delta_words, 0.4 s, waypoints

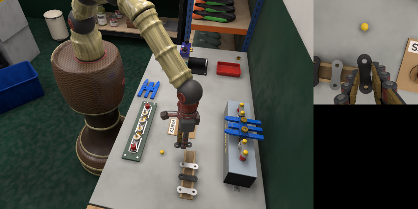R 106 742 507, 1 100 -1, -3 1 100, 21. Base. Camera 1623, 0 72 70, 100 0 0

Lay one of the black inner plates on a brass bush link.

R left 67 up 22 away 35 ccw 26 tipleft 1 close 21 B500500500
